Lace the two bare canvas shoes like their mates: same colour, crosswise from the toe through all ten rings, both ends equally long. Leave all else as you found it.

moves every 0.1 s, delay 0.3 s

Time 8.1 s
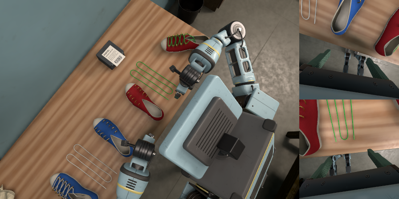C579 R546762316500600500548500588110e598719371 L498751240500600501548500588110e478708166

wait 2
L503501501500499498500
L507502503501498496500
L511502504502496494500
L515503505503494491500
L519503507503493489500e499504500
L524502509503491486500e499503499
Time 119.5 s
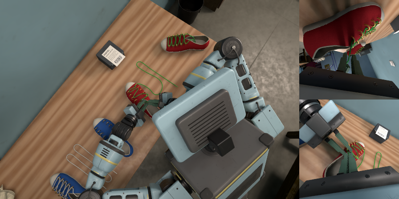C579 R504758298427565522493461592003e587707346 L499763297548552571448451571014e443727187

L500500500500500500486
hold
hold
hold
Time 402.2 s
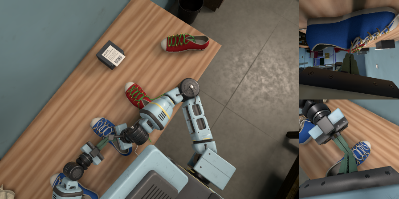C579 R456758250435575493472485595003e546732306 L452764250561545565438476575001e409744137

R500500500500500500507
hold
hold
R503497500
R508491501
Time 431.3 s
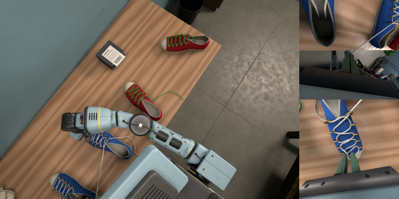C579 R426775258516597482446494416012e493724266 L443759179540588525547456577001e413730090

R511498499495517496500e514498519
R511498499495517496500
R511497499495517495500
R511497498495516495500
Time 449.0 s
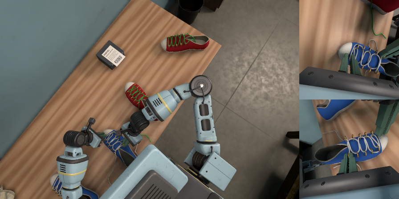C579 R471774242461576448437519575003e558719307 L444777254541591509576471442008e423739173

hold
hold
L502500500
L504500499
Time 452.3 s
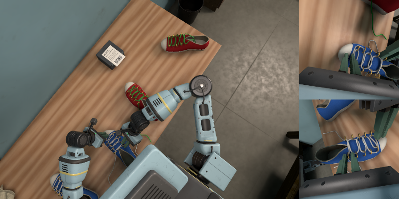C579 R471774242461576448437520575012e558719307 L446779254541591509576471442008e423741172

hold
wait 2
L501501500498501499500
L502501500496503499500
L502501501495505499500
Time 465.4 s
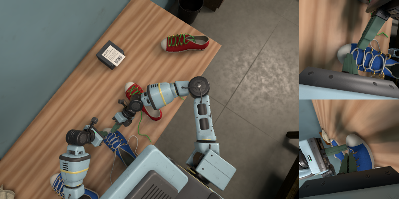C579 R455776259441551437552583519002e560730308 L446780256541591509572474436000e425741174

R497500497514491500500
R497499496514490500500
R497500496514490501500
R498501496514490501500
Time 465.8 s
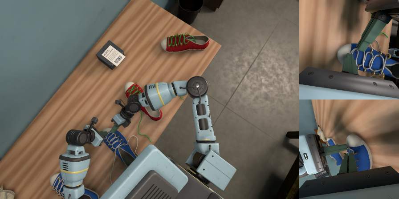C579 R455776258446558439549580534002e557726307 L445780256541591509572474436000e425741174

R498501496514490500500e486483495
R497503496513490500500e484484494
R497504496510490500500
R499505496508492500500
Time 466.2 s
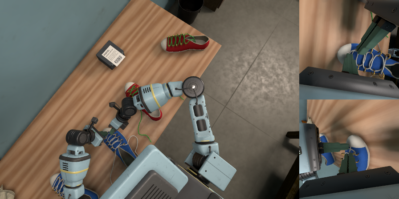C579 R454776257453569445543572554002e550720306 L446780256541591509572474436000e425741174

R499503497506494500500
R499502498503497500510
R499501500501499500507
hold
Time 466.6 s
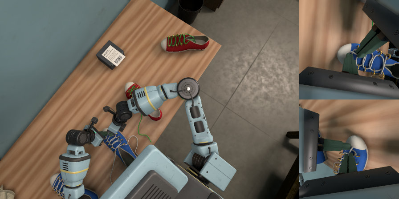C579 R453778255462579452532560573002e544716304 L445780256541591509572474436000e425741174

R500500500
hold
hold
R500499501
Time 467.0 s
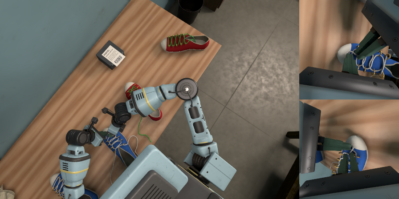C579 R453778255463580453530558576007e543715303 L445780256541591509572474436000e425741174

R502496503
R505492506
R508490506502499499500
R512490505504499497513
R517494501507499494500
R522498499510499491500
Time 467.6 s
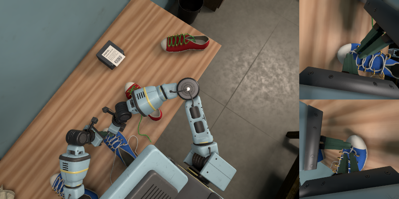C579 R453777255463580453530558576007e545715304 L445780256541591509572474436000e425741174

R525499497512499489500
R526500497513499489500e498483494
R526500497513498489500e497491496
R526501497513498489500e495495497
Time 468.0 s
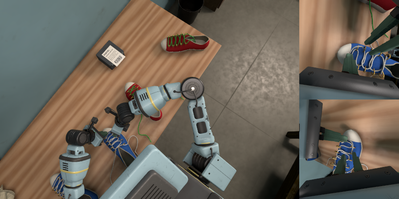C579 R461774257471588462533547582020e547708303 L445780256541591509572474436000e425741174

R525508498513499490500e492496496
R524516498512499490500e490501498
R521521498510499491500e487505498
R516522498508499493500
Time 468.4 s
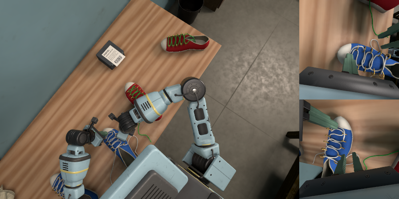C579 R472773256485596477537527589020e546703301 L446780256541591509572474436000e425741174

R511517498505499495500
R507511499503500497500
R503505500502500499500
hold
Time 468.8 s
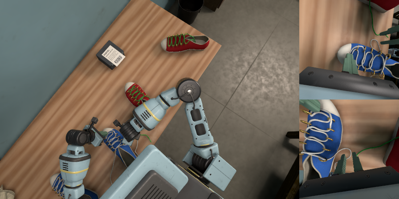C579 R481780255499600494538506593020e541704300 L445780256541591509572474436000e425741174

hold
R501505500
R501510499
R502514498
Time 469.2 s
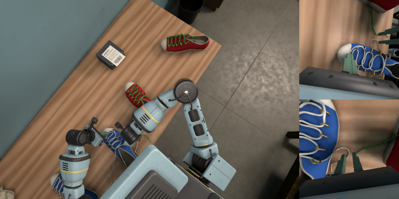C579 R484784254502600499537500593020e539704299 L445780256541591509572474436000e425741174

R502516497
R502513498
R501508499
R500504500
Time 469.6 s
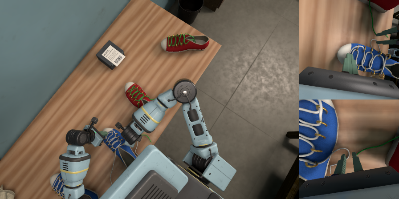C579 R485788254502600499537500593020e538706299 L445780256541591509572474436000e425741174

hold
R500500500
hold
hold
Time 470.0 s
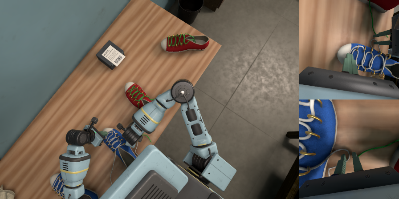C579 R485792253502600499537500593020e537708300 L445780256541591509572474436000e425741174

R500502500
R500504500
R500505500
R500505500
R500500500 L500500500
hold
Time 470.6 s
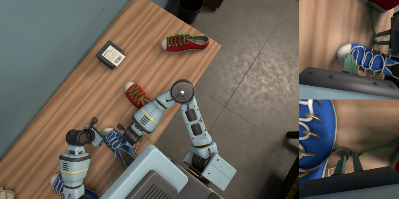C579 R485793253502600499537500593020e537709300 L445780256541591509572474436000e425741174

hold
hold
hold
hold
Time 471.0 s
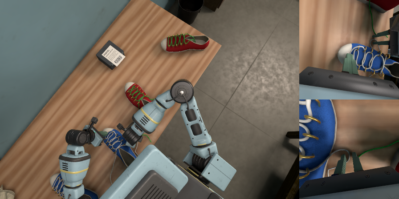C579 R485793253502600499537500593020e537709300 L445780256541591509572474436000e425741174

hold
R500500501500500500480
hold
hold
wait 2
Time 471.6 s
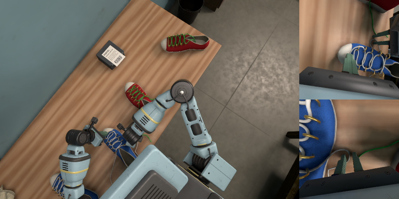C579 R485793253502600499537500593019e537709300 L445780256541591509572474436000e425741174

hold
hold
hold
R499494500
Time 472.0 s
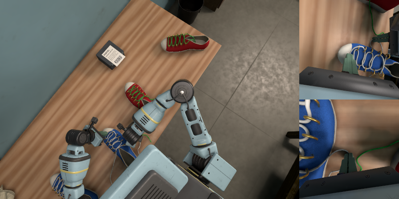C579 R485793253502600499537500593001e537709300 L445780256541591509572474436000e425741174

R500486500
R505479497498500498500
R510475492496500497500
R517475486494500495500
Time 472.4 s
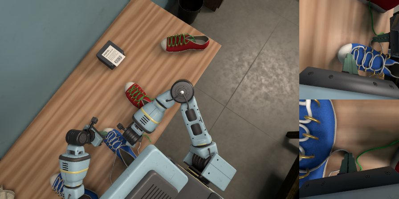C579 R485792253502600499537500593001e537709300 L445780256541591509572474436000e425741174

R522476482492500493500e511491500
R525477480491500492500e512492501
R525478480491500492500e512495502
R523481483492499493500e511497502
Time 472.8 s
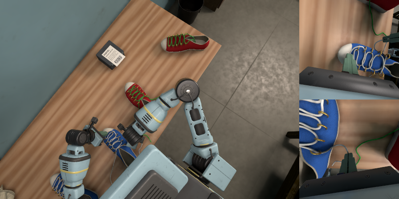C579 R490782250507600494537504593001e542705300 L445780256541591509572474436000e425741174

R520484486493500495500
R517489490496500496500
R514495495498500498500
R512498497499500499500
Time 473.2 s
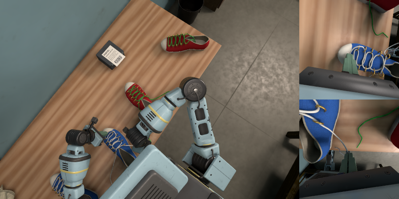C579 R500772241517597481538511592001e547703301 L445780256541591509572474436000e425741174

R511498498e508505504
R509498498e506509505
R508500499
hold
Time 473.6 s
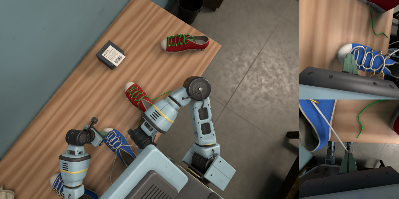C579 R507769238521595477538514591001e551703301 L445780256541591509572474436000e425741174

R501500500
hold
hold
hold
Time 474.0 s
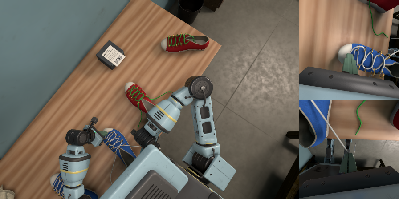C579 R510769238521595477538514591001e553705303 L445780256541591509572474436000e425741174

hold
hold
hold
hold
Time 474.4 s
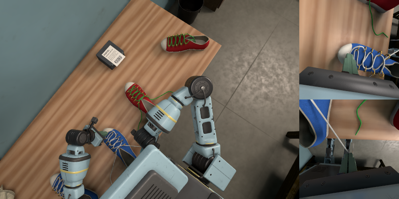C579 R510769238521595477538514591001e553705303 L445780256541591509572474436000e425741174

hold
hold
hold
hold
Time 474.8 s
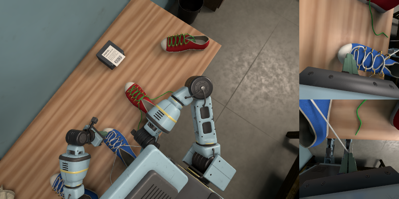C579 R510769238521595477538514591001e553705303 L445780256541591509572474436000e425741174

L498498500499501500500
L497496501498502502500
L497497503495504505500
L497500505493505507500
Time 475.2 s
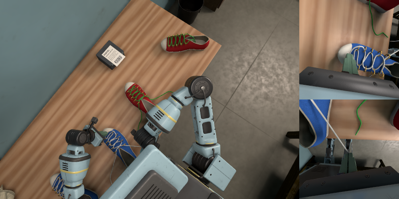C579 R510769238521595477538514591001e553705303 L445780256541591509572474436000e425741174

L498502506493506506500
L498503504494505505500
L500504501
L502506500499501502500
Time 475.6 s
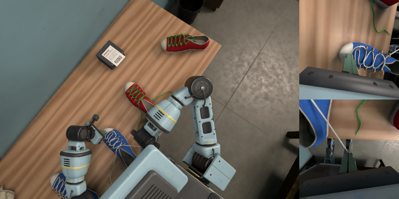C579 R510769238521595477538514591001e553705303 L444779257536593501570474434000e429737180

L501505500500500501500
hold
hold
hold
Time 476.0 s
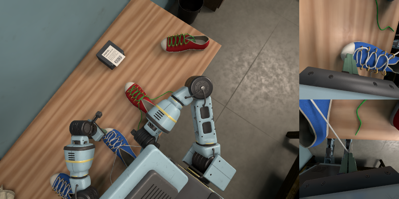C579 R510769238521595477538514591001e553705303 L444781258531595494568473432000e434736185

L500501499
L501503499
L501504500
L502505500
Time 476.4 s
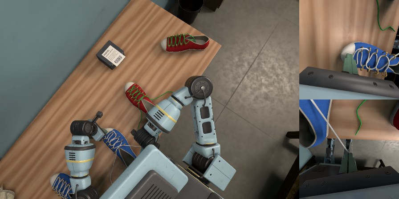C579 R510769238521595477538514591001e553705303 L444782258531595494568474432000e434736185

hold
hold
hold
hold
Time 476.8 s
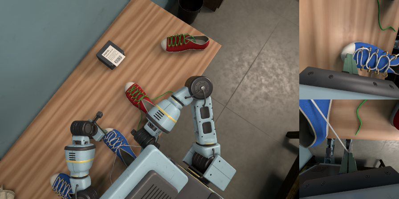C579 R510769238521595477538514591001e553705303 L444782258531595494568474432000e434736185

R502500500
R504500500499500499500 L501504500
R505499500
R505499499500500499500
